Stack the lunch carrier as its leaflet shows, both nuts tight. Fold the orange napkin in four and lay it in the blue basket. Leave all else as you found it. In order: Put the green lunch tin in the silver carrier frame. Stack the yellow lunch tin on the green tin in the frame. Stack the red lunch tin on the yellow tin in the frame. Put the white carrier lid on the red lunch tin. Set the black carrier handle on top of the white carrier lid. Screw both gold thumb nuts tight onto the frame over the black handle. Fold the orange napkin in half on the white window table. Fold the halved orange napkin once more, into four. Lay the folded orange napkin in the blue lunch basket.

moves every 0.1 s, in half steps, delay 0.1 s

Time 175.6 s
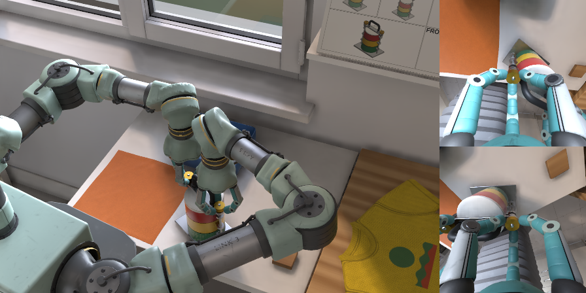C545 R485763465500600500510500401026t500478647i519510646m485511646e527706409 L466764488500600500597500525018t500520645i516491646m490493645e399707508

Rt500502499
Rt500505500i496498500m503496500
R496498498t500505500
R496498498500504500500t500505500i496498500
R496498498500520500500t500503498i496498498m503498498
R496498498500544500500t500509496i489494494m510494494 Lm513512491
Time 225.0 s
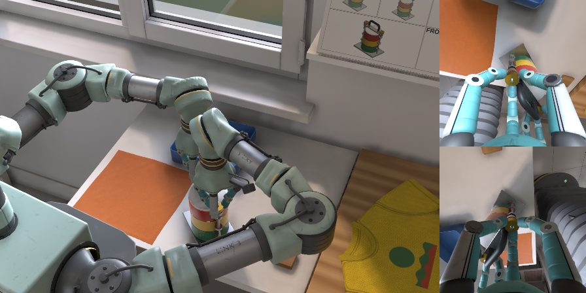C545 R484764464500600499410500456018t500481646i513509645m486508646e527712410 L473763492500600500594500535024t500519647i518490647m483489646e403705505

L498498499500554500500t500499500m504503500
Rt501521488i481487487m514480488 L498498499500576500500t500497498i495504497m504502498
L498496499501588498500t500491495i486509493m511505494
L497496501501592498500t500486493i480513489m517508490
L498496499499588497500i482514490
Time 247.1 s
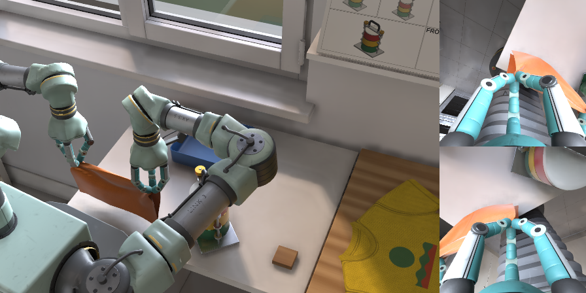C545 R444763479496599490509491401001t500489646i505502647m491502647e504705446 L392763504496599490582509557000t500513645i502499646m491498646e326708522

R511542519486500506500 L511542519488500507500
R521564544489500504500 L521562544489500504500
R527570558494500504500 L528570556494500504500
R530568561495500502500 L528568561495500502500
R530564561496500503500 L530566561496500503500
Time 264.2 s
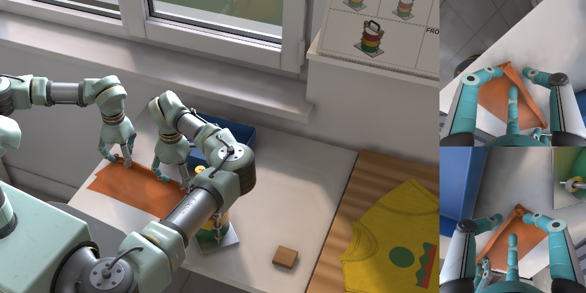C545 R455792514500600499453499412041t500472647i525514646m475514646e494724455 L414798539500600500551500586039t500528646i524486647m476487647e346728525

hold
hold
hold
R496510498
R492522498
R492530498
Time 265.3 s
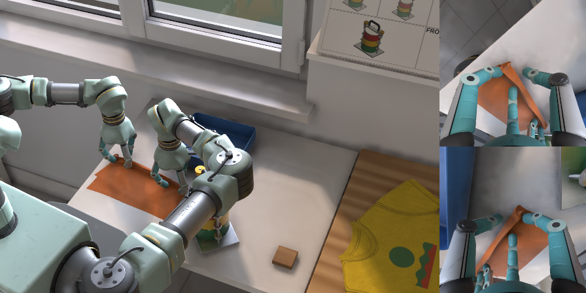C545 R454798514501600499450500413041t500472647i525514646m475514646e492729456 L414798539500600500551500586040t500528646i524486647m476486646e346729525

Rt500504500i497499500m503498500 Lt500496500i496502500m503502500
Rt500505500i496498500m504498500 Li495503500m504502500
Rt500505500m504498500 Lt500496500i495503500m504502500
Rt500505500i497498500m504497500 Lt500496500i495503499m504502500
Rt500505500i497498500m504497500 Lt500496500i495503499m504502500
Rt500505500i497498500m504497500 Lt500496500i495503500m504502500
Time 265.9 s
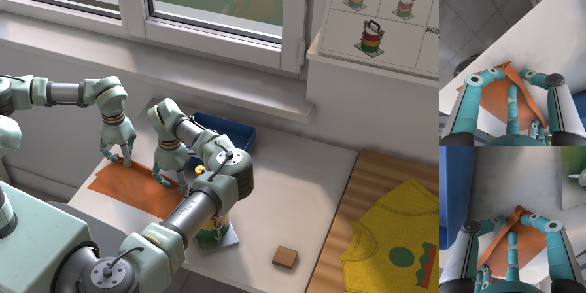C545 R454798514501600499450500413028t500480647i520512646m481511647e492729456 L414798539500600500550500586026t500521646i517490646m481489646e346729525

Rt500505500i496498500m504498500 Lt500496500i496502500m504502500
Rt500505500m504498500 Lt500496500i496502500m504503500
Rt500505500i496498500m504498500 Lt500496500i496502500m504503500
Rt500505500i496498500m504498500 Lt500496500i496502500m504503500
Rt500505500m504498500 Lt500496500i496503500m504502500
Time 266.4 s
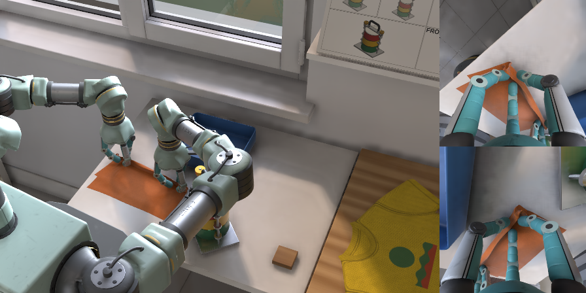C545 R454798514501600499450500413016t500486647i516509646m486508647e492729456 L414798539500600500550500586015t500516646i512493647m486492647e346729525

Rt500505500i496498500m504497500 Lt500496500i496503500m505502500
Rt500505500i496498500m504497500 Lt500496500i495503500m505502500
Rt500505500i496498500m505497500 Lt500496500i495502500m505503500
Rt500505500i496497500m505498500 Lt500496500i495503500m505503500
Rt500506499i496497500m506497499 Lt500495500i495503499m505503499
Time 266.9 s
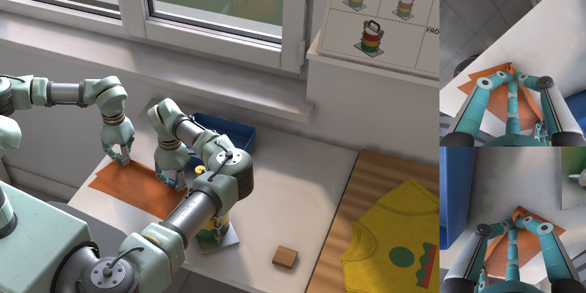C545 R454798514501600499450500413004t500493648i510506647m491506648e492729456 L414798539500600500550500586002t500510647i507496648m492495647e346729525

Rt500507499i496497500m507496499 Lt500494500i494504499m506504499
Rt500503498i495496499m503497498 Lt500493499i493504498m506504499
Rt500503498i493496499 Lt500496498i496503497m504503498
Rt500508496i494496496m508494495 Lt500488494i486509491m513508492
Rt500515493i486492491m517490490 Lt500482490i478513485m521513485
Rt500521489i478488484m524486484 Lt500477487i473517480m526516480
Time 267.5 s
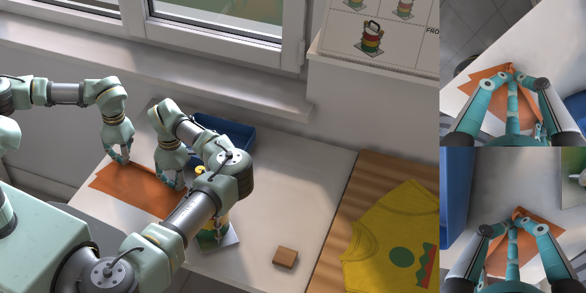C545 R454798514501600499450500413003t500494648i509506648m491507648e492729456 L414798539500600500550500586000t500509648i505496648m493496649e346729525

Rt500522487i476485482m527483481
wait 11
R499474497 L499470497
R499448497 L498442495
R499428497 L498422495503498499500
R499424497502498501500 L496422494
R500424500 L497424496
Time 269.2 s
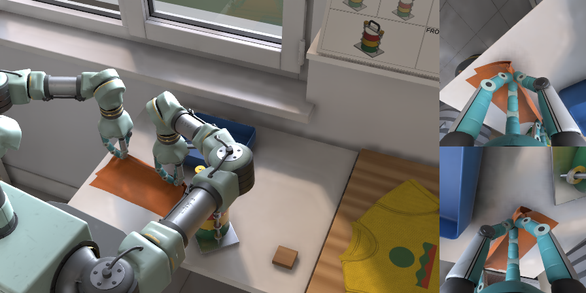C545 R454789514501600499450500413002t500495648i509507648m492507649e493722456 L414789538500600501550499587000t500509649i504496649m493496648e345722525

R500424504503498499500 L498424499500498500500
R499426506 L498424504503496499500
R498426508504496497500 L497424505
R500426509504496497500 L497424505504498497500
R499426511504496497500 L497426505504498497500
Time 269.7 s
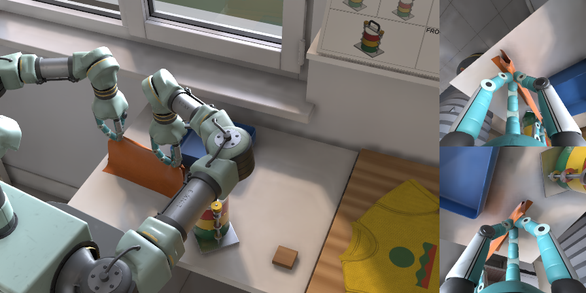C545 R454773516502600502452502412002t500495648i509507648m492507649e492710456 L414772539501600502548498588000t500509649i504496649m493496648e344712525

R499430511504498497500 L497430505505496498500
R498436508503498499500 L498438504
R500458504503498499500 L499458502
L501478498
hold
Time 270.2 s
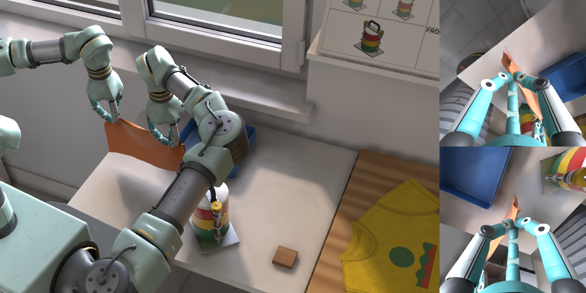C545 R453760518503600504454505412002t500495648i509507648m492507649e490702456 L413759541502600504546495588000t500509649i504496649m493496648e343705524

hold
hold
R500496496
hold
hold
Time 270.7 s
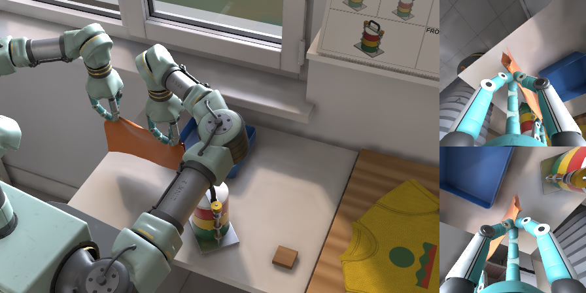C545 R453760518503600504454505411002t500495648i509507648m492507649e490702456 L413759541502600504546495588000t500509649i504496649m493496648e343705524

hold
hold
hold
hold
hold
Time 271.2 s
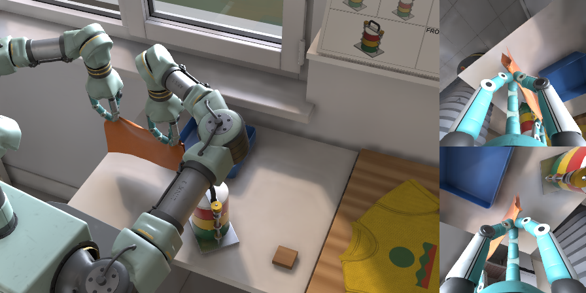C545 R453759518503600504454505411002t500495648i509507648m492507649e490702456 L413759541502600504546495588000t500509649i504496649m493496648e343705524

hold
hold
hold
R503518495514500494500 L499522497515500492500
R500538491527500486500 L496546494528500485500
R493556479533500483500 L492562480533500483500
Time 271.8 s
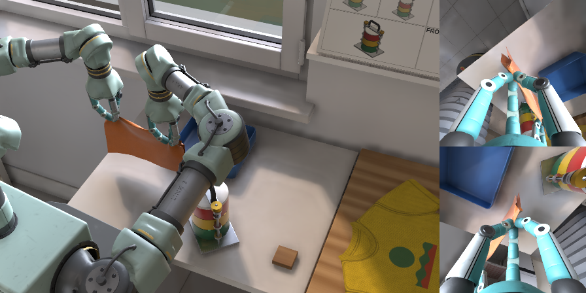C545 R454761518505599508454510412002t500495648i509507648m492507649e492704455 L413761541504599509546490588000t500509649i504496649m493496648e340708524

R485560466529498485500 L487562467528500485500
R482560455524498487500 L483560454522498486500
R482560451519498489500 L479558447519498489500
R481556448517500493500 L478556445516498490500
R480556446514498494500 L478556445515500492500
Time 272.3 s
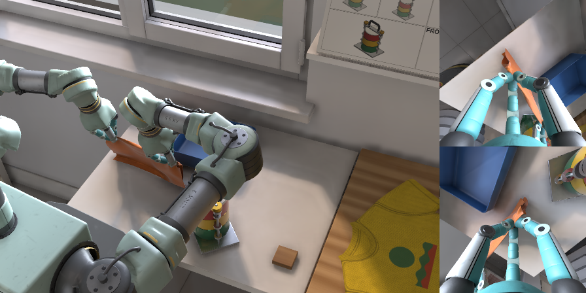C545 R451775511516594528457533416002t500495648i509507648m492507649e497712452 L410775534515594529543467584000t500509649i504496649m493496648e330719524

R478554445514498494500 L476554444514500494500
R478554445512498493500 L476552444514498494500
R476550444512498493500 L474550443512498495500
R476546444510498494500 L475548441510498494500
R479536447e488510512 L478538445e511502501
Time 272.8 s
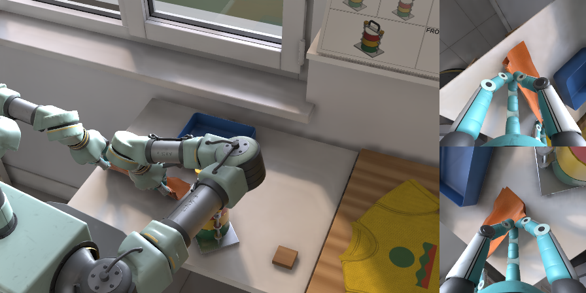C545 R445788499521590539461544419002t500495648i509507648m492507649e497719453 L404788522520590539540456580000t500509649i504496649m494496648e327727523

R483528452504500497500e485502508 L482528449505498498500e531456509
R485520457503500499500e486492511 L487520454e563400513
R486518460e484492510 L486518455e592368507
R485516462500498500500e486494511 L486514460497498501500e619342493
R488510470e490500506 L482506473496496503500e609364482
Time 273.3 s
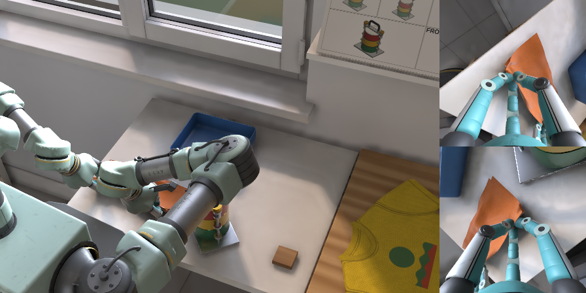C545 R441794489522588541462547420002t500495648i509507648m492507649e493718456 L401795511522588542539452579000t500509649i504496649m494496648e343706524

Re496504503 L485502486e568420484
L489500495
hold
hold
hold
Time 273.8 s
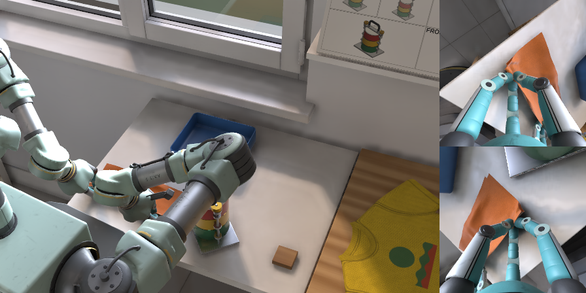C545 R440796486522589541462546420002t500495648i509507648m492507649e492718457 L398796508520589541538454580000t500509649i504496649m493496648e352696522

hold
R502498496
hold
R502498496
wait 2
R501496498499500502500t500519488i478486484m524484482 L500496496499500502500t500480488i477515482m523514483
R501494498496500505500t500506494i490493491m512491490 L500496496496500503500t500492493i490507490m511506490e486506502
R501492498493500505500t500489498i504501497m495501496 L501494498495500502500t500507497i508497497m494497497e474508503
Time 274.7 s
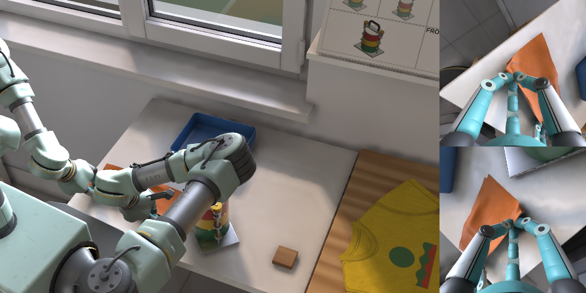C545 R440795486521589541462546420002t500495648i509506648m492507649e493718456 L398795508520589541538455581000t500509648i504496649m493496648e351696522

R501492498491500505500t500484499i511505499m489505498 L500494500492500503500t500513498i515493498m487492498e470510501
R501492498489500504500t500482500i512507501m487507500 L500492500491500505500t500515500i518492500m485491500e472504502
R500492500488500505500t500490500i509505501m490505501 L501492498488500507500t500509501i512494501m489494501e472500502
R500490500485500508500t500497500i503502500m496502501 L501492498485500508500i505498501m496498501e468504502
R500490500482502509500 L503488499482500509500e466508501
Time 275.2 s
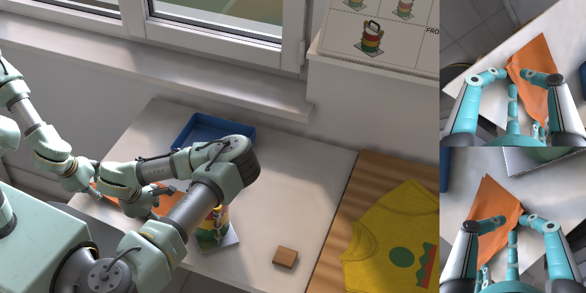C545 R440794486518592534460539417030t500477646i520511647m481511646e495718455 L398795508517592535540461583030t500524646i520489646m481489646e346697522

R500482500484514510500 L510466503482500509500t500499500i499500500e465502499
R500474500488530507500 L523448507483502507500i499500500e473494496
R497468501490540506500 L552450516483502507500e508488497
R492468503490542506500 L583466525482502509500e555494500
R486472506491542509500 L605482531480502510500
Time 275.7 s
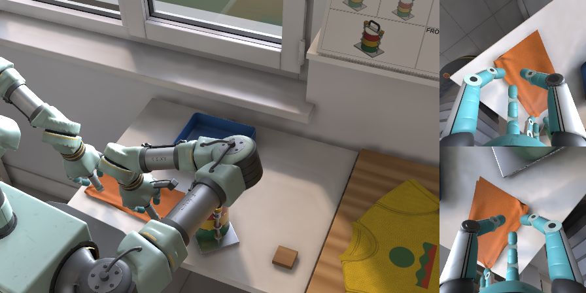C545 R440790486516597520443525422031t500477647i520512646m480512647e495717454 L404787510510597520543477588030t500523647i520488647m480489647e343696522

R483478507491542509500 L612490535479502512500
R478484509491544509500 L610496534480502510500
R473486509493544510500 L604496533482502509500
R471490510493542510500 L593498528485500508500
R471494510495542511500 L580496523488500505500
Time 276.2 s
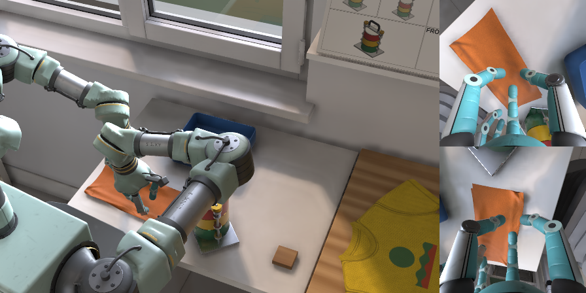C545 R435786489513599508418515444031t500477647i520512646m480512647e491719457 L429786518501600504545495589030t500523647i520488647m480489647e366699521

R472496511496542509500 L551498514
R472498511497542512500
R472498511497542512500
R472498511498542513500 L498496499
R470498512499540511500 L498496499500500500500
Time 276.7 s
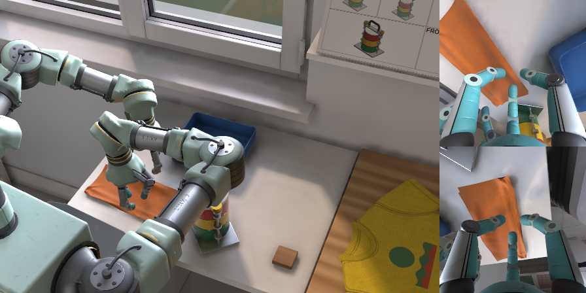C545 R428786491506600501404506474031t500477646i520512646m480512647e487725460 L437786521500600500545500589030t500523647i520488647m480489647e372701520

R470496512500536509500
R479498507499524506500
hold
hold
hold
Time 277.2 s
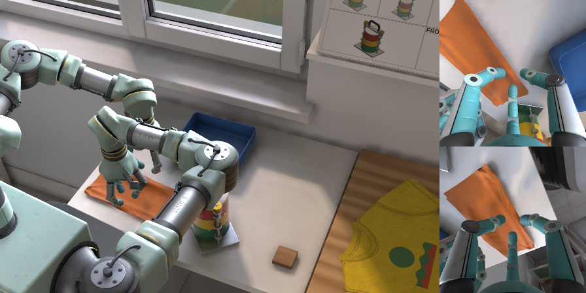C545 R424786494500600499400500495031t500477646i520512646m480512647e485728461 L437786521500600500545500589030t500523647i520488647m480489647e372701520

R498522495503500499500 L495520487498500499500
R497546492504498500500 L489542477
R497560492 L488558474497498501500
R499556493 L490556480
R500546496 L495548487
